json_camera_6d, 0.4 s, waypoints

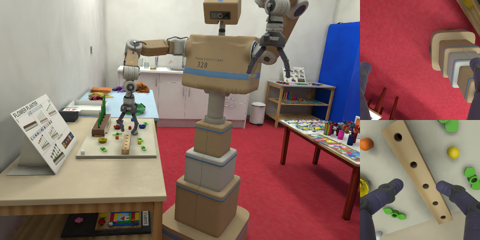R -283 54 1466, -8 97 21, 93 15 -33, 43, tips 0 -30 146, 0 29 146. L 339 -183 1039, -5 96 27, -85 -19 49, 126, tips 0 75 146, 0 -74 147. Base. Camera 562, 5 -96 -27
{"right": {"position": [-0.283, 0.054, 1.466], "rotation": [0.355, -0.169, 0.919, 0.931, 0.148, -0.332], "gripper": 0.043, "thumb": [0.000, -0.030, 0.146], "index": [0.000, 0.029, 0.146]}, "left": {"position": [0.339, -0.183, 1.039], "rotation": [-0.527, 0.205, -0.825, -0.848, -0.188, 0.495], "gripper": 0.126, "thumb": [0.000, 0.075, 0.146], "index": [0.000, -0.074, 0.147]}, "base": [0.000, 0.000, 0.000]}

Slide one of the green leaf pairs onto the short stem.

{"right": {"position": [-0.209, 0.097, 1.425], "rotation": [-0.152, -0.258, 0.954, 0.987, 0.016, 0.162], "gripper": 0.043, "thumb": [0.000, -0.031, 0.146], "index": [0.000, 0.030, 0.146]}, "left": {"position": [0.340, -0.183, 1.039], "rotation": [-0.526, 0.204, -0.825, -0.849, -0.188, 0.495], "gripper": 0.126, "thumb": [0.000, 0.075, 0.146], "index": [0.000, -0.074, 0.147]}, "base": [0.000, 0.000, 0.000]}
